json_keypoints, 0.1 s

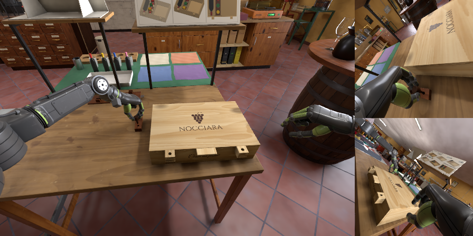R 420 -414 176, 39 41 -83, 58 59 56, 14, tips 15 26 124, 15 67 126, 6 43 74, -10 40 66, -21 39 60. L 645 123 80, 0 -1 -100, -59 81 -1, 13, tips 15 -32 124, 24 -60 125, 6 -60 125, -10 -43 56, -22 -42 51. Base. Head -6 42. Camera 105 -11 546, 74 -8 -67, -10 -99 0
{"right": {"points": [372.8, -463.4, 275.1, 409.7, -424.4, 166.5, 429.4, -404.4, 185.7], "thumb": [15.1, 26.0, 124.3], "index": [15.0, 66.6, 125.8], "middle": [6.2, 43.4, 74.1], "ring": [-10.0, 40.0, 65.9], "little": [-21.4, 39.4, 59.5]}, "left": {"points": [645.1, 124.1, 199.6, 635.6, 136.6, 79.5, 654.9, 110.1, 79.7], "thumb": [14.9, -32.4, 124.0], "index": [23.5, -60.4, 124.6], "middle": [5.9, -59.8, 125.3], "ring": [-9.9, -42.8, 55.5], "little": [-22.1, -41.9, 50.9]}, "base": [0.0, 0.0, 0.000], "head": [-0.103, 0.734]}

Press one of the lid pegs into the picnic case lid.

{"right": {"points": [372.7, -463.2, 275.2, 409.4, -424.4, 166.4, 429.5, -404.1, 186.0], "thumb": [14.8, 25.8, 124.4], "index": [14.7, 67.0, 125.8], "middle": [6.1, 43.4, 73.9], "ring": [-10.0, 40.0, 65.8], "little": [-21.2, 39.5, 59.5]}, "left": {"points": [645.2, 124.3, 200.9, 639.5, 131.6, 80.8, 651.2, 115.4, 80.9], "thumb": [14.8, -51.9, 117.0], "index": [22.0, -51.8, 121.8], "middle": [5.6, -48.0, 119.5], "ring": [-10.0, -42.6, 55.6], "little": [-21.6, -41.5, 51.0]}, "base": [-0.1, -0.1, 0.000]}
